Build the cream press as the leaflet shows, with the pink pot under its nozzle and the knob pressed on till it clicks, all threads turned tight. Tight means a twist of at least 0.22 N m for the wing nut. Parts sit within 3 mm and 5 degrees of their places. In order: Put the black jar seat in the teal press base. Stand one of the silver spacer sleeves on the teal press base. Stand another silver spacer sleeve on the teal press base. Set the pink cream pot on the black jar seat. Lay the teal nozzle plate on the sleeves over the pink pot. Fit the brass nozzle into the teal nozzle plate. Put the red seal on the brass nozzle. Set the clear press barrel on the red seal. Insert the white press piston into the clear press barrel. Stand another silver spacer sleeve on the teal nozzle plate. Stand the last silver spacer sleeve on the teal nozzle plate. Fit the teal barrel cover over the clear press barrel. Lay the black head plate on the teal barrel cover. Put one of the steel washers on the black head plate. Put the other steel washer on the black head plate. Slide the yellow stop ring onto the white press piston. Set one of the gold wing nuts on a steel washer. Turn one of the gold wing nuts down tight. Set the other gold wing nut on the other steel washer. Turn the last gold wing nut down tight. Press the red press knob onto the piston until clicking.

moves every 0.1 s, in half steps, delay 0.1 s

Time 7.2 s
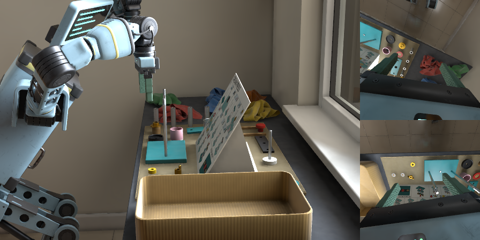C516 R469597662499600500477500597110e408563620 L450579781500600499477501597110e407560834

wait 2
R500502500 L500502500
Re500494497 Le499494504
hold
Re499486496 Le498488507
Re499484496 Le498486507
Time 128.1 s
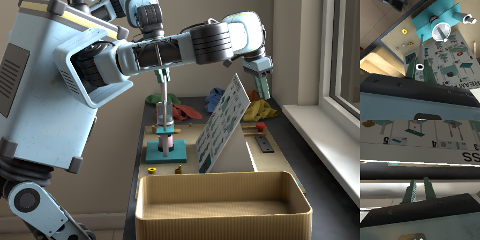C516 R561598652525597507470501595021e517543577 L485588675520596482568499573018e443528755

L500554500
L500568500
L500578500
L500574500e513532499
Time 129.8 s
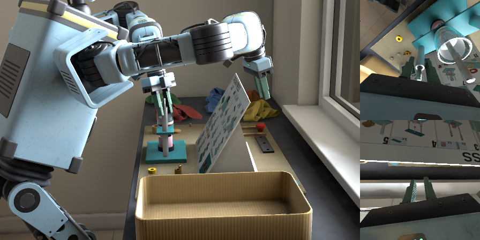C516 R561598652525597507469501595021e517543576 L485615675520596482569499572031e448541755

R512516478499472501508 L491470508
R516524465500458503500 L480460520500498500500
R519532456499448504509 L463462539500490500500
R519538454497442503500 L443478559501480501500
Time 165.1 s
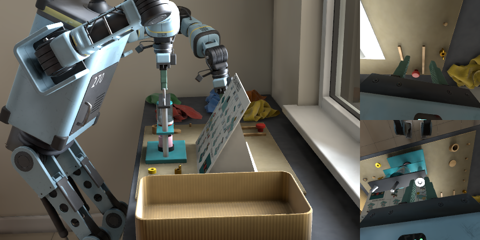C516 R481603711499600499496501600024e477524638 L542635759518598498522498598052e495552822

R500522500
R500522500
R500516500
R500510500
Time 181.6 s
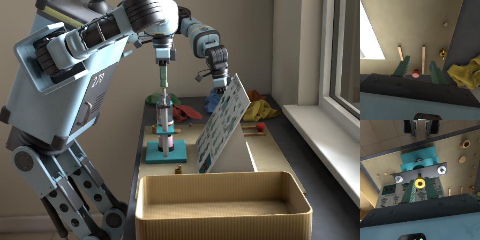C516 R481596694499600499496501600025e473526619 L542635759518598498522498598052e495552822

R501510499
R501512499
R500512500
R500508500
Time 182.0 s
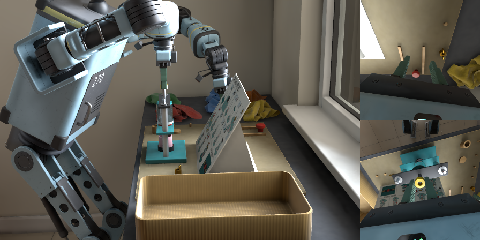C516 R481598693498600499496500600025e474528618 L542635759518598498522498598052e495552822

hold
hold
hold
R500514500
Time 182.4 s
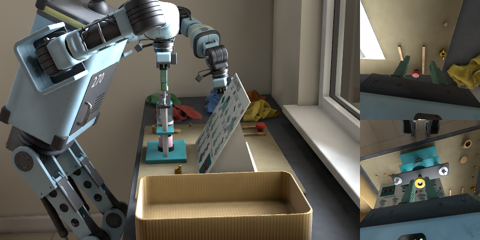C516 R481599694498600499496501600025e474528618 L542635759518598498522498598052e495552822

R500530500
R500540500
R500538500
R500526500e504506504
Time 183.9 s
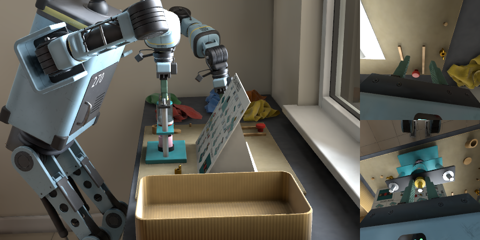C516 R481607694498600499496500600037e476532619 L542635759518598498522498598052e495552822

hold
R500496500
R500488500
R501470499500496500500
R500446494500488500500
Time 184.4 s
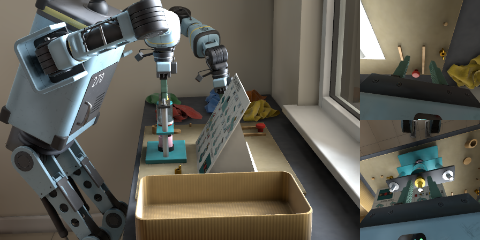C516 R481606693498600499496501600037e475530619 L542635759518598498522498598052e495552822

R503434483500480500500
R509440461500470500500
R514458437500464500500
R517482417500462500500e463512427
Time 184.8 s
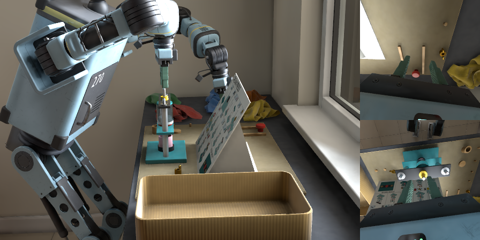C516 R483593688498600499478500598037e470528610 L542635759518598498522498598052e495552822

R518506410500464500500e461524426
R518524413500464500500e463532430
R518542421499464499500
R515560435499462499500
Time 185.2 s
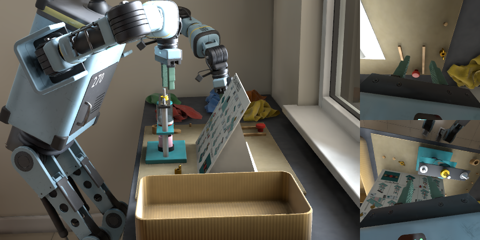C516 R487595669499600500452500588037e462534595 L542634759518598498522498598052e495552822

R512580446500460500500
R510590456500460500500
R509598461499462499500e490554476
R509600463499464499500e493546484
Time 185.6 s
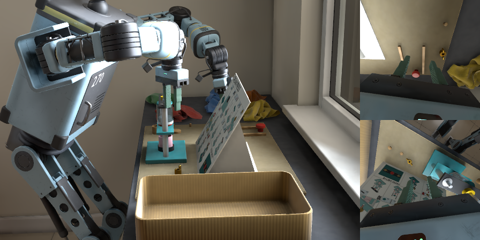C516 R489612658499600500429499570037e459547588 L542635759518598498522498598052e495552822

R508600465500462500500
R508600465500460500500
R507600468500464500500
R507588473500472497500
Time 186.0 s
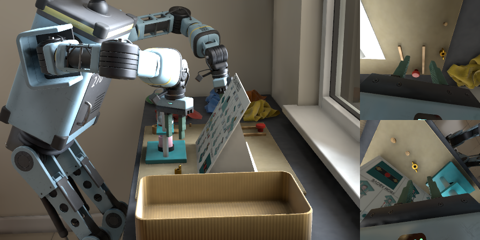C516 R491634651498600499412499547037e458558585 L542635759518598498522498598052e495552822

R505570479500480497500e496528496
R503544489
R500522497500498500500
R500510500
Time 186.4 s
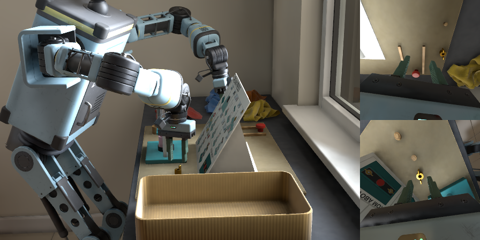C516 R492647647499600500407500537037e458563585 L542635759518598498522498598052e495552822

hold
hold
hold
R500504500500502500500
R500510500
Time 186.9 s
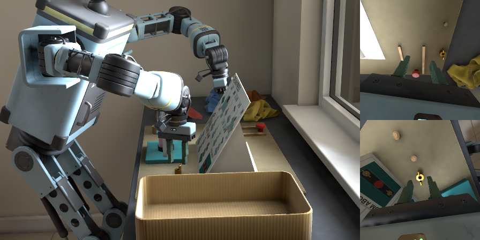C516 R492648647499600500407500537037e458564585 L542635759518598498522498598052e495552822

R500520500
R499528501500502500500
R500530500
R500528500
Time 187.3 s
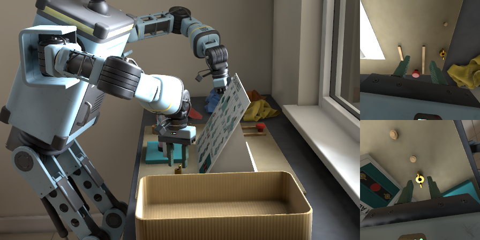C516 R492653647499600500408499538037e458567585 L542635759518598498522498598052e495552822

R500520500
R500514500
hold
hold
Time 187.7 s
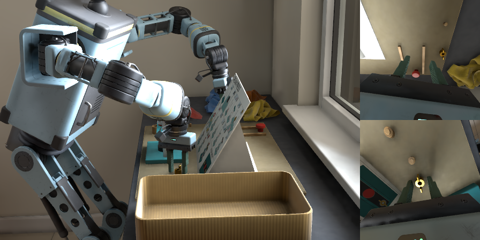C516 R492657647499600500408499538037e459569586 L542635759518598498522498598052e495552822

R500500500500500500476
hold
hold
hold
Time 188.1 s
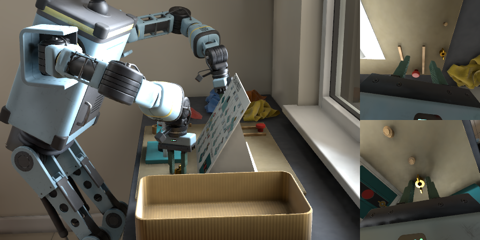C516 R492657647499600500408500538021e459569586 L542635759518598498522498598052e495552822

hold
hold
R500486500
R501470504
R504446516500498500500
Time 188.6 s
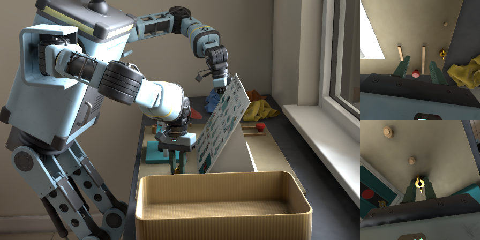C516 R492655647499600500408500538021e458567586 L542635759518598498522498598052e495552822

R504426527500492500500e513460510
R508410540500484500500e521450519
R509404550500478500500e527446527
R511404554499478501500e528448529
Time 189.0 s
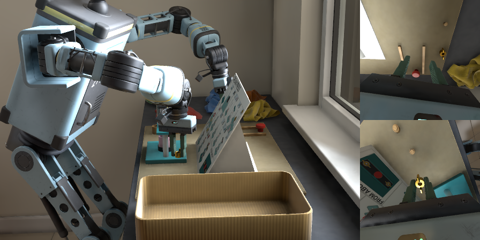C516 R493639654500600499405500531021e462557589 L542635759518598498522498598052e495552822

R512402555500478500500e526448533
R511402554501478501500e525448537
R512400555501478501500
R509404555500478500500
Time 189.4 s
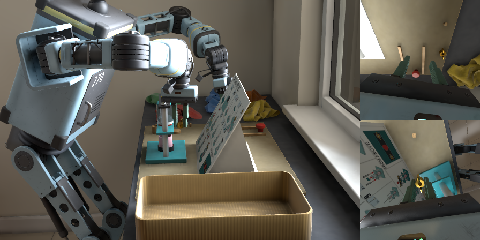C516 R495618665499600499401499514021e468546597 L542635759518598498522498598052e495552822

R509406558500478500500
R501416566500476500500
R491428576500474500500e525454563
R478450586500476500500
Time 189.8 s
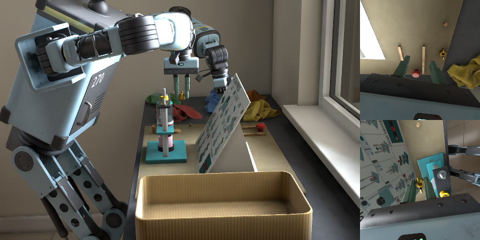C516 R496598679499600499400499497021e472537608 L542635759518598498522498598052e495552822

R466474594500478500500
R455498597500478500500
R452512594500478500500
R454524581501480501500e523502575
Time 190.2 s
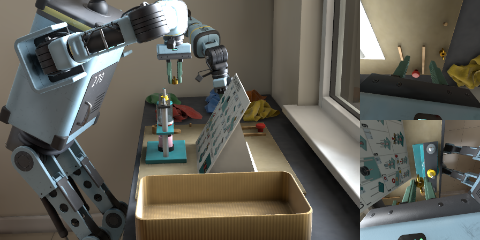C516 R488594699500600498402499480021e479534625 L542635759518598498522498598052e495552822

R461528566503484500500
R475524541
R488518520
R497508506500500500500
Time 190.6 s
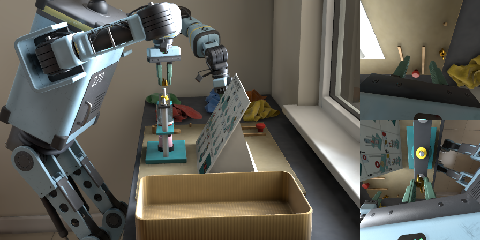C516 R481599711500600499404499471021e481535634 L542635759518598498522498598052e495552822

hold
hold
R500504500500498500500
R501508499
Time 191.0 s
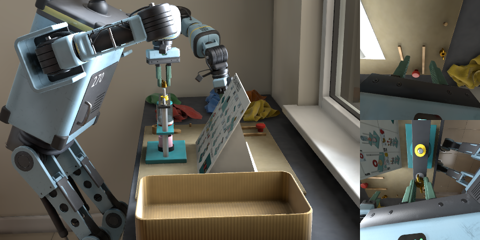C516 R481600711500600499405499470021e482536635 L542635759518598498522498598052e495552822

R501510499
R500510500
R499510501
R500508500
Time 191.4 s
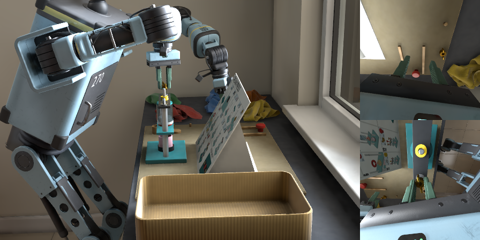C516 R481602711500600499405499470021e482537635 L542635759518598498522498598052e495552822

hold
R499502499
hold
R500500500
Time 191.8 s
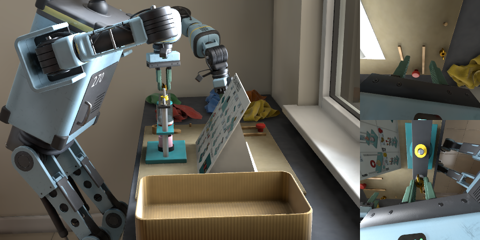C516 R481603711500600499405499470021e482537635 L542635759518598498522498598052e495552822

hold
R500504500
R500508500501502499500
R500512500500510500500
R500512500500524500500
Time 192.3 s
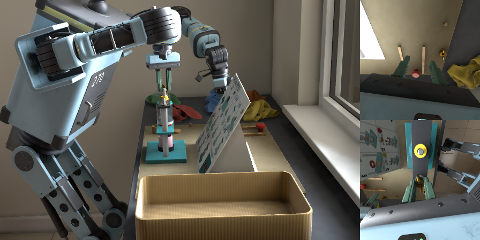C516 R481605711500600499404500473021e482538635 L542635759518598498522498598052e495552822

R500508500500546500500
R500502500500564500500e496484501
R500502500500560500500
R500502500500544500500
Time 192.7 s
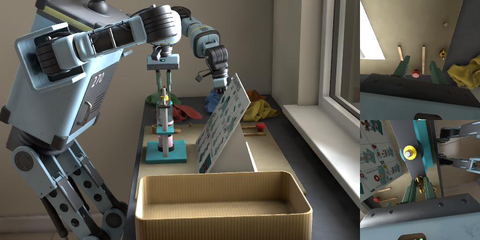C516 R481605711500600499401500511021e482536635 L542635759518598498522498598052e495552822

R500502500500524500500
hold
hold
R500502500500500500533
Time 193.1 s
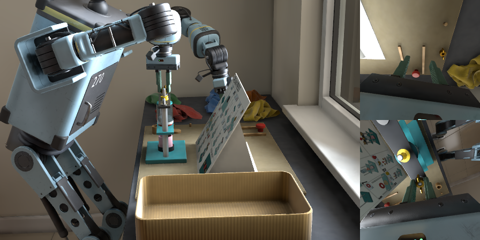C516 R481605711500600499402500522021e482535635 L542635759518598498522498598052e495552822

hold
hold
hold
R500500500
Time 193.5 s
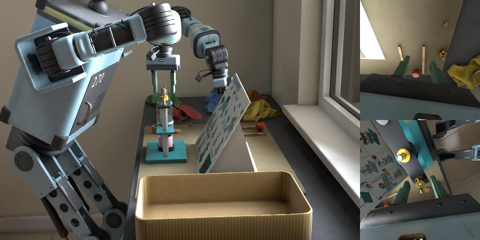C516 R481606711500600499402500522054e482536635 L542635759518598498522498598052e495552822

hold
R500500500500496500500
R500500500500470500500
R500500500500442500500e501506499
R501500499500422500500
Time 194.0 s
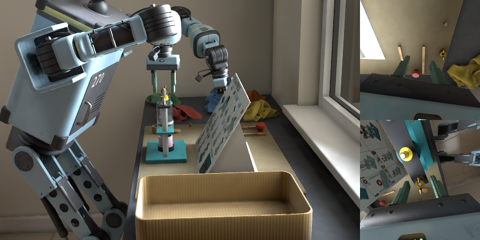C516 R481606711500600499400500500054e482537635 L542635759518598498522498598052e495552822

R501498499500412500500
R500498500500408500500
R500500500500406500500e503512500
R500500500500406500500
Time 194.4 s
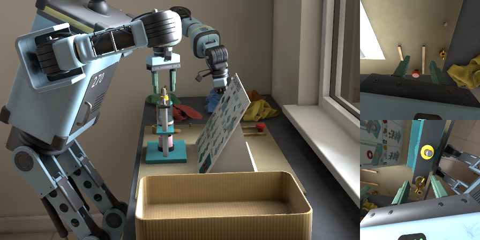C516 R481605711500600499422499438054e483540634 L542635759518598498522498598052e495552822

R500500500500408500500
R500500500500416500500
R503498500500430500500
R516500496500458500500
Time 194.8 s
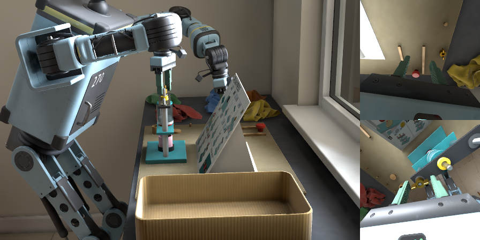C516 R481605711500600499472499404054e484544634 L542635759518598498522498598052e495552822

R527500496
R525500509500498500500e501498510
R514500520e503494523
R490500521
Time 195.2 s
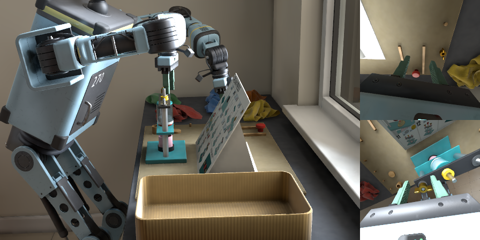C516 R485605712500600499478499402054e484544636 L542635759518598498522498598052e495552822

R470500512
R462498509
R459500515
R471500528
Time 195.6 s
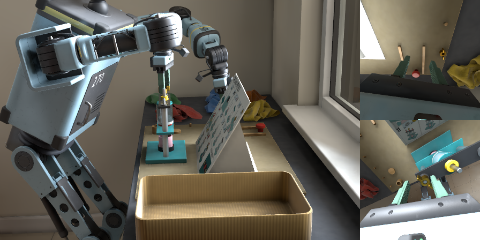C516 R478605715500600499478499402054e484544639 L542635759518598498522498598052e495552822

R490500538
R507500541
R519500537
R532500522e500496520
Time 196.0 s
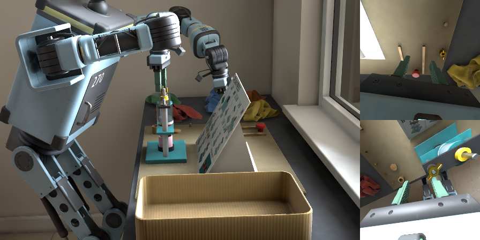C516 R479605723500600499478499402054e485544646 L542635759518598498522498598052e495552822

R540500503e500500503
R541500491e500502489
R540500484
R529502472
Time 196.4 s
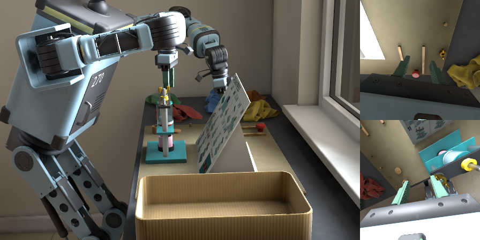C516 R487605722500600499478499402054e485544645 L542635759518598498522498598052e495552822

R510502462
R493502459
R481500463
R468500478
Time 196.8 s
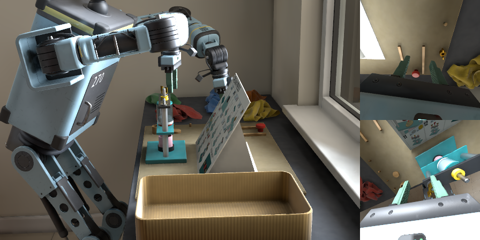C516 R486605715500600499478499402054e484545638 L542635759518598498522498598052e495552822

R462500495
R459500509
R460500516
R471500528e501488530
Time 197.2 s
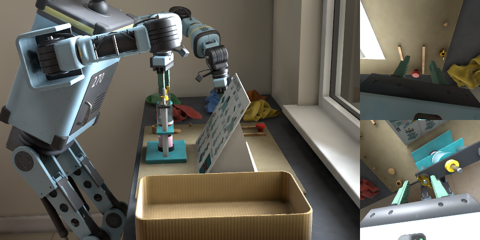C516 R478606715500600499478499402054e484544638 L542635759518598498522498598052e495552822

R488500537e502494540
R507500541e502498542
R519502537e502504534
R532500522
